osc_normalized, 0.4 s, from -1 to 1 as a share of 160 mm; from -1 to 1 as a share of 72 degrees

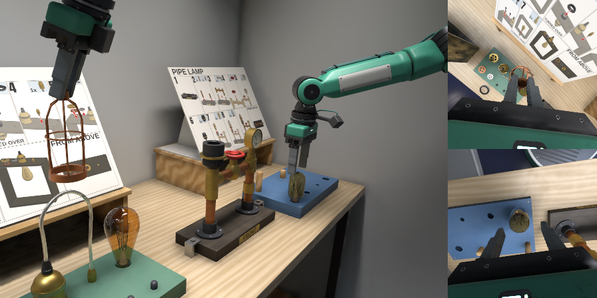R 470 -178 137, 1 1 -100, -42 91 0, 68. L 407 406 359, 20 28 -94, 81 -58 0, 17. Base. Camera -175 481 427, 81 -52 -27, -53 -85 5

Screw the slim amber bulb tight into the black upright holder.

[0.021, -0.028, -0.301, -0.001, -0.001, 0.098, -0.24, -0.001, 0.002, -0.001, 0.000, 0.000, 0.000, 1.00, 0.000, 0.000, 0.000]
